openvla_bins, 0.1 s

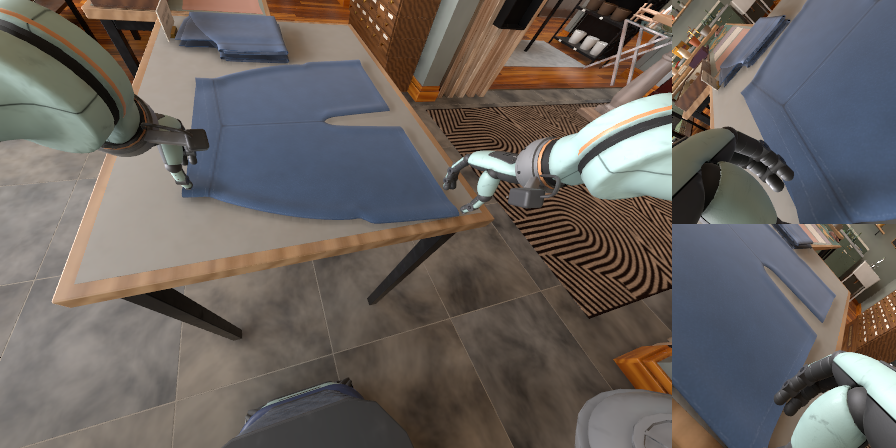R 215 -50 395, -12 54 83, -25 -83 50, 40, tips 13 13 104, 17 66 105, 4 66 105. L -234 -85 354, -12 54 83, 25 83 -50, 40, tips 13 -13 104, 17 -66 105, 4 -66 105. Base. Head -16 33. Camera 327, 12 -53 -84

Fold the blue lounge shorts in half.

127 129 130 128 128 128 126 128 128 128 128 128 128 128 128 128 128 130 130 128 128 128 127 128 128 128 128 128 128 128 128 128 128 128 128 128 128
